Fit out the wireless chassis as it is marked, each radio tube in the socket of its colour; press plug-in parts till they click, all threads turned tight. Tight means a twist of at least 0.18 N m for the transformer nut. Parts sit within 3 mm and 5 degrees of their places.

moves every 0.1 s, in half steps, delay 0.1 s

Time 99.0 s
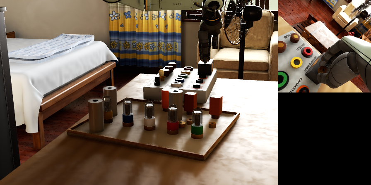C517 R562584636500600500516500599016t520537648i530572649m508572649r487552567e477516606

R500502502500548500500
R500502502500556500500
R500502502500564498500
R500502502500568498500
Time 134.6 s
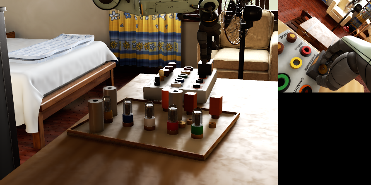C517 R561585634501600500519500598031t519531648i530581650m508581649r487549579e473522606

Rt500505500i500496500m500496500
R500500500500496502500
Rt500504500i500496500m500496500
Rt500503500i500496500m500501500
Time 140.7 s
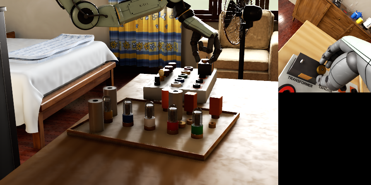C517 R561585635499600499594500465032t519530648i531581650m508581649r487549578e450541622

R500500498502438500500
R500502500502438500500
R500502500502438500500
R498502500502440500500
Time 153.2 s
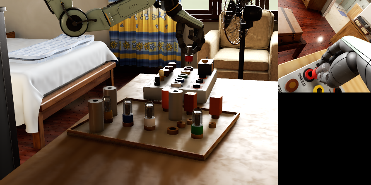C517 R548579652500600500596500528017t519538648i531575650m507572650r486552568e440546619

R501514506
hold
R500500498
hold
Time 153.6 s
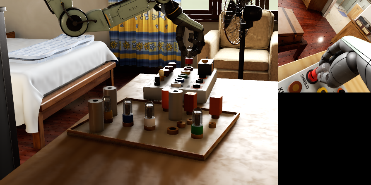C517 R548582654500600500596500528017t519538648i531575650m507572650r486552568e440546620

hold
R499502496503500495500
R497506495507500495500
R495508497505500497500
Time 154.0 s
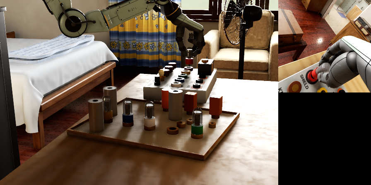C517 R548582653502600502596497528017t519538648i531575650m507572650r486552568e439547619

R498508498
R500510500
R500510502
hold
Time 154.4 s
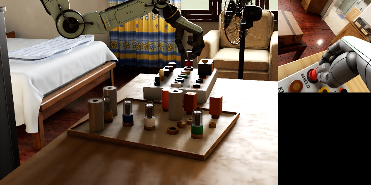C517 R548585653503600504596496528017t519538648i531575650m507572650r486552568e437548618

hold
hold
R500508500t503532487i497483494m500485493
R500518500t503533487m500484493
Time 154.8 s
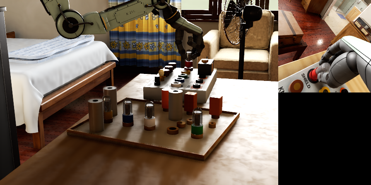C517 R548585653503600504596496528017t519538648i531575650m507572650r486552568e437548618

R500522498
R500530498
R500538500i497482494
R500546500t505533486i498484494m499484492
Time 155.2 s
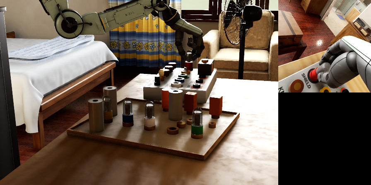C517 R548586653505600504596494528016t519538648i531575650m508572650r486552568e437548618

R500546500
hold
hold
hold
R500530500
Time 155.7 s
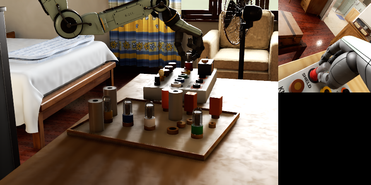C517 R548587653505600504596494528015t519538647i532574649m506571648r486552568e436548618

R500518500
R502506500
R500496500
R500494500
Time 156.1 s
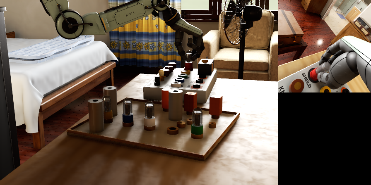C517 R548586653503600504596496528016t519538647i532575649m506571649r486552568e437548618

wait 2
Rt502517495i498492498m501492497
R502498500t500499500i500499500m500499500
Ri500501500m500501500
R500500500
R500502500t500501499m500501499
R500504500t500500499i500501500m500501500
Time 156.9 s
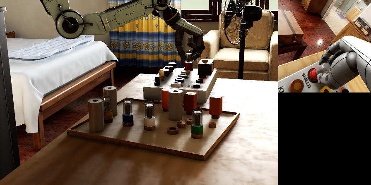C517 R548586653503600504596496528020t519535648i532577650m506573649r486552568e437548618

Rt500496500i500505500m500506500r500500501
R498500500t500493501i499509500m500512501r500498505
R498484500t500493501i499506500m501509500r501497508
R500462500t500497500i499502500m501504500r501497508
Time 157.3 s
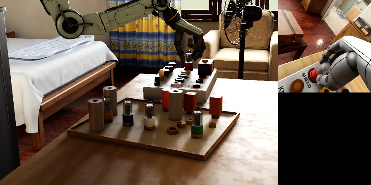C517 R548586653503600504596496528033t519530648i531583650m507582650r486550571e437548618

R499440496t500499500r500499506
R498426488t500502500m501499500r500500504
R495422466500504500500t500503500
R492428440500508502500t501513498i499495499m500495499r500500499
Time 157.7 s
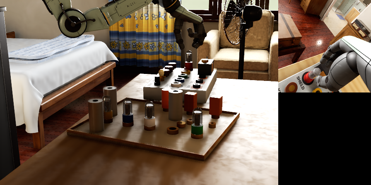C517 R548572651504600504596495528035t519529648i531584650m508583649r486548579e439547618

R489448414498512502500t500499500i500501500m500501500r500500501
R488470398498516502500t501508498i500495499m500496499r500500499
R485490393498520502500t500494501i500501501m500502501r500500501
R485502393498520502500m500501501
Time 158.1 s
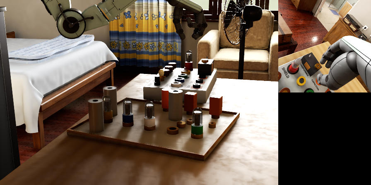C517 R545562632504600503598496517025t520536647i531580649m508580649r487548579e440547613

R485510393498520502500i500502501
R485512391498520502500
R485514393498520502500
R487516392498520500500
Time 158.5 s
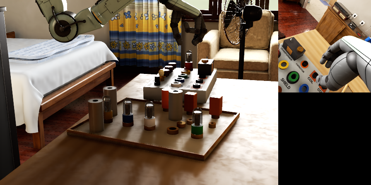C517 R541564608503600503600497502033t520530648i530582650m508582650r486548579e435549607

R487516392498518500500
R485516393498518502500
R485514393498520502500
R485514395498520500500
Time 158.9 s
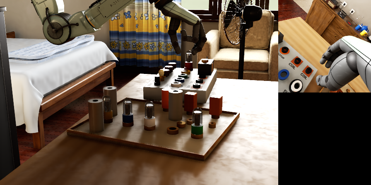C517 R538567584502600502599498487033t520530648i530582650m508582650r486548579e432550600

R485514395498520500500
R485516395496520503500
R487514394496520501500
R487516394498520500500
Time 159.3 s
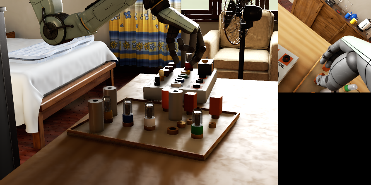C517 R535570560501600501596499472033t520530648i530582650m508582650r486548579e431549594

R485520395498518500500
R486526397498518500500
R487536403498518500500
R488546411498518500500
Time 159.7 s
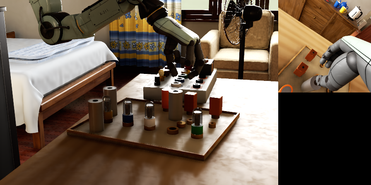C517 R531576537501600501591500459033t520530648i530582650m508582650r486548579e432548587

R490556427498514500500
R493564444498508500500
R495562464498504500500
R498556482
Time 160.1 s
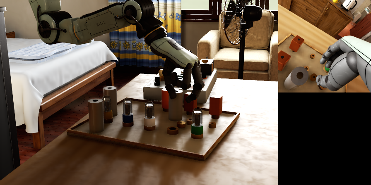C517 R529589521500600501587500451033t520530648i530582650m508582650r486548579e432547582

R501546494
R500534500
R500518502
R500504502
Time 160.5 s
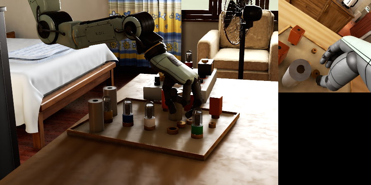C517 R529598520500600500587500451033t520530648i530582650m508582650r486548579e432547582

hold
hold
R500510502
R500522502
R500530502
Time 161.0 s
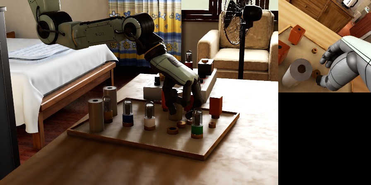C517 R529598520500600500587500451033t520530648i530582650m508582650r486548579e431547582

R500530502t500501500i500497500m500498500
R498526502t500505500i500494500m500495500
R498520500i500494500m500495500
Ri500494500m500495500
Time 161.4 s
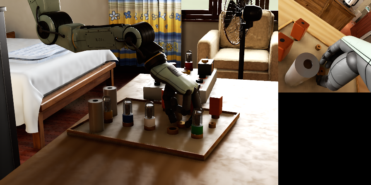C517 R529605520500600500587500451029t520532648i530579650m508580650r486548579e431547582

R500502500t500503501i500494500m500495500
Ri500494500m500495500
Rt500499500m500495500
R500502500t500503499i500497499m500499499
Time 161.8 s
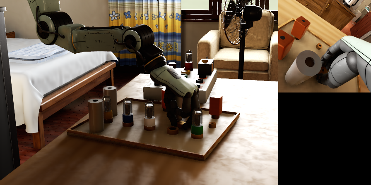C517 R529606520500600500587500451019t520535649i531573651m508574650r486548579e431547582

Rt500509497i499496498m500498498r500500498
R500498500t501515496i499495498m500497498r500500496
R500482500t501515496i499494498m500495498
R500462500t502513497i499493498r500500496
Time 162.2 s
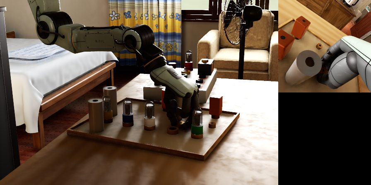C517 R529606520500600500587500451017t519536648i531571650m508573649r487548577e431547582

R501442504r500500497
R502428508r500500497
R505414515r500501497
R509408527500496500500
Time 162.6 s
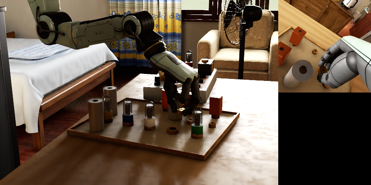C517 R529594521501600500587499451016t519537648i531572650m508573649r487548573e431547582

R515416546500484502500r500501497
R519432564500472502500
R521458573500466500500i498492497r500501498
R523482577500464500500
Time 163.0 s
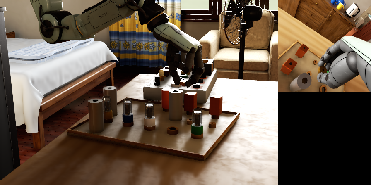C517 R532576531500600499592500461016t519537648i531572650m508573649r486550569e434546583

R523494577502464502500t503512497r500502499
R523498577502464500500
R521500577502464500500
R522498579502464500500
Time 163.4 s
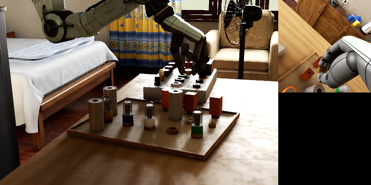C517 R537574548500600499599500487016t520537648i531572650m508572649r486552568e435546586

R521498577502464500500
R521500575500464500500
R523500577500464500500
R521498577502466500500
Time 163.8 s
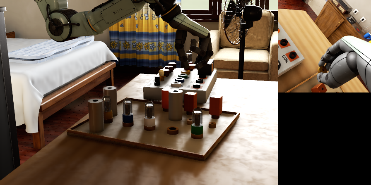C517 R542574565500600499599500515016t520537648i531572650m508572649r486552568e439546589

R521498577502466500500
R521498577502464500500
R521498577502464500500
R521498575500466500500
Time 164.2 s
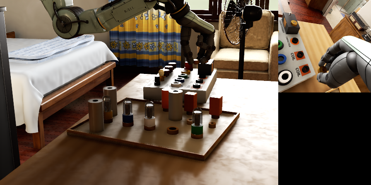C517 R547574583501600499591500542016t520537648i531572650m508572649r486552568e444544592

R521498575500466500500
R521500575502466500500
R521500577502464500500
R521500577502464500500
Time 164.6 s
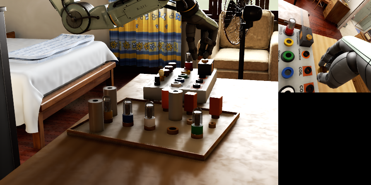C517 R552574600500600499577500564016t520537648i531572650m508572649r486552568e451540595

R521500575500466500500
R521500575500466500500
R521500577502464500500
R521500577502464500500
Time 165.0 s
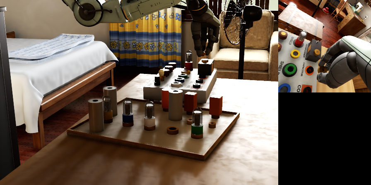C517 R557574617500600499556500583016t520537648i531572650m508572649r486552568e460534600

R521502575500466500500
R521502575500466500500
R521504573502468500500
R519506568502470500500
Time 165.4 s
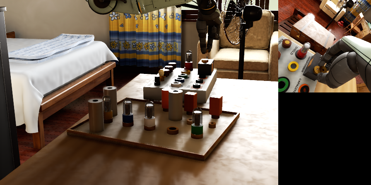C517 R561574634500600499531501595016t520537648i531572650m508572649r486552568e471524606

R518510560502476500500
R516510552502482498500
R509516535500490498500
R504520520
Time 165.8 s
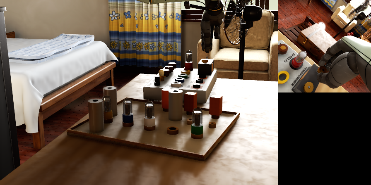C517 R566577648500600500512500599016t520537648i531572650m508572649r486552568e481511612

R501516506
hold
hold
R500500500
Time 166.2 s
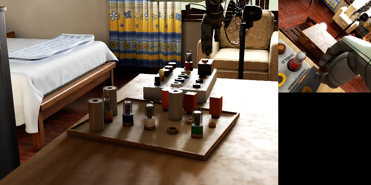C517 R566580650500600500511500599016t520537648i531572650m508572649r486552568e483508614

hold
R500502500
R498506498
R497508496
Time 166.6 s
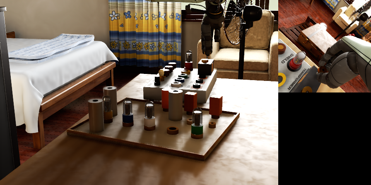C517 R566580650500600500511500599016t520537648i531572650m508572649r486552568e483508614

R500508498
R500506500
R500506500
R500506500
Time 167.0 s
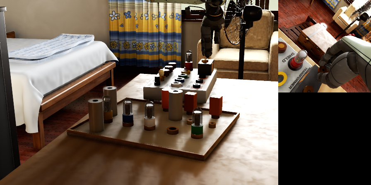C517 R566582650500600500511500599016t520537648i531572650m508572649r486552568e483508614

hold
hold
hold
R498504500
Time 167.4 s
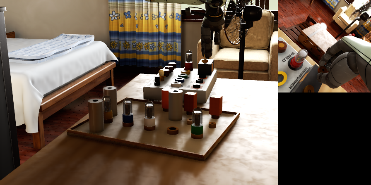C517 R566583650500600500511500599016t520537648i531572650m508572649r486552568e484507614

R500506500
R500508500t502514496r500500499
R500506500
R500504500500510500500
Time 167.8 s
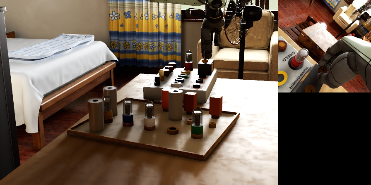C517 R566584650500600500511500599016t520537648i531572650m508572649r486552567e484506614

R500500500500524500500
R500500500500528500500
R500500502500528500500
R500500502500530500500
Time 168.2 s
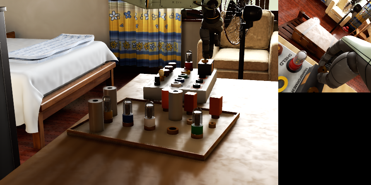C517 R566584650500600500528500596016t520537648i531572650m508572649r486552567e478515614

R500500500500540500500
R500500500500550500500
R500500502500558498500
R500500502500562498500
